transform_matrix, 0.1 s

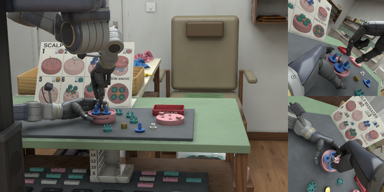R 514 -146 116, 0 0 -100, 85 53 0, 10, tips 15 29 125, 15 64 126, 6 44 74, -10 40 66, -21 39 60. L 539 -137 52, -12 -96 -25, -97 17 -18, 96, tips 15 21 118, 21 -115 119, 4 -115 120, -12 -116 116, -28 -111 97. Base. Camera -1136 -505 485, 97 12 -22, 12 -99 -1
right matrix: -0.531 0.847 0.005 0.514 0.847 0.531 0.001 -0.146 -0.001 0.005 -1.000 0.116; gripper: 0.010; thumb: 0.015 0.029 0.125; index: 0.015 0.064 0.126; middle: 0.006 0.044 0.074; ring: -0.010 0.040 0.066; little: -0.021 0.039 0.060
left matrix: -0.216 -0.969 -0.117 0.539 -0.226 0.166 -0.960 -0.137 0.950 -0.181 -0.255 0.052; gripper: 0.096; thumb: 0.015 0.021 0.118; index: 0.021 -0.115 0.119; middle: 0.004 -0.115 0.120; ring: -0.012 -0.116 0.116; little: -0.028 -0.111 0.097
base: 0.000 0.000 0.000

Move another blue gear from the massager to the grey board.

right matrix: -0.532 0.847 0.007 0.521 0.847 0.532 -0.005 -0.133 -0.008 0.003 -1.000 0.105; middle: 0.006 0.044 0.075; ring: -0.010 0.040 0.065; little: -0.021 0.040 0.059
left matrix: -0.216 -0.969 -0.117 0.539 -0.226 0.166 -0.960 -0.137 0.950 -0.180 -0.255 0.052; middle: 0.004 -0.115 0.121; little: -0.028 -0.112 0.096
